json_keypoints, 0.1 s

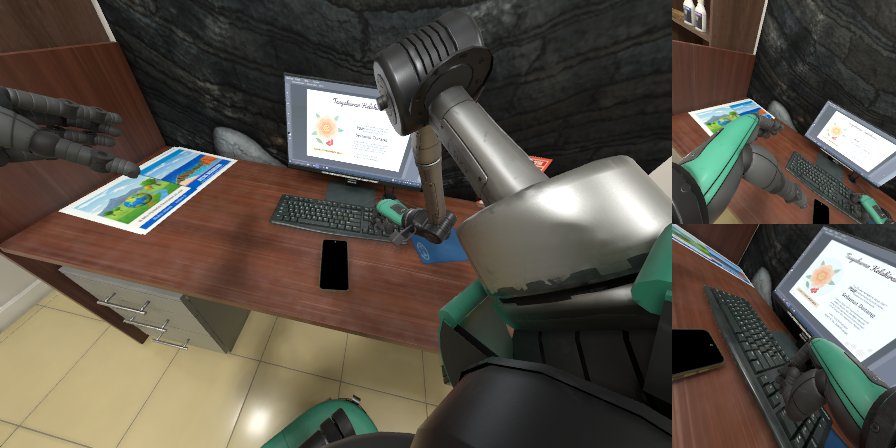R 458 -455 50, 39 -1 -92, 92 -3 39, 0, tips 21 44 80, 17 47 124, 6 44 74, -10 40 66, -22 39 59. L 481 14 389, 11 -86 -50, -99 -9 -7, 96, tips 15 12 123, 21 -106 124, 4 -106 125, -13 -107 122, -28 -104 102. Camera 137 -49 525, 56 -45 -70, -56 -83 8
{"right": {"points": [411.7, -453.5, 160.1, 449.2, -454.4, 45.7, 467.6, -455.0, 53.5], "thumb": [20.6, 44.4, 80.1], "index": [17.4, 47.1, 124.3], "middle": [6.0, 43.7, 74.2], "ring": [-10.2, 40.2, 65.8], "little": [-22.3, 39.0, 59.4]}, "left": {"points": [467.2, 116.5, 449.6, 423.0, 8.3, 385.5, 538.3, 18.8, 393.4], "thumb": [15.0, 12.0, 123.1], "index": [21.1, -105.6, 124.2], "middle": [4.0, -106.2, 125.3], "ring": [-12.6, -106.9, 121.5], "little": [-28.1, -104.4, 102.2]}}

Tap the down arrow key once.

{"right": {"points": [410.2, -452.4, 153.7, 447.7, -453.4, 39.3, 466.1, -453.9, 47.1], "thumb": [21.1, 44.0, 80.7], "index": [17.2, 47.9, 125.2], "middle": [6.0, 43.7, 74.8], "ring": [-10.2, 40.2, 65.7], "little": [-22.3, 39.1, 59.3]}, "left": {"points": [467.2, 116.5, 449.5, 423.0, 8.3, 385.4, 538.3, 18.8, 393.2]}}
